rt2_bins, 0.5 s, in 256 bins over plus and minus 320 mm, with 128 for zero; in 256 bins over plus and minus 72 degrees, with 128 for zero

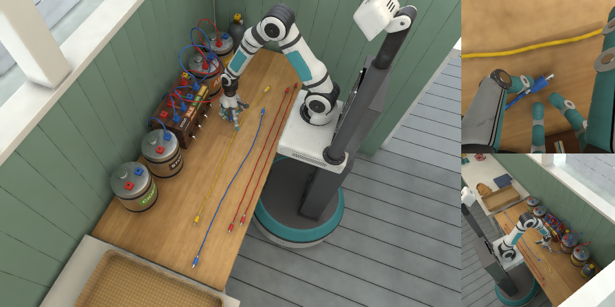R 472 -13 35, -4 10 -99, 93 37 0, 32, tips 0 -24 146, 112 -36 130, 15 20 146, -14 20 146, -112 -36 130. Base. Camera 66 958 1395, 20 -47 -86, -92 -38 0

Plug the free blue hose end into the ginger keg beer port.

0 128 128 121 128 128 128 255 128 139 121 126 129 129 122 120 122 134 120 122 130 129 130 128 128 128
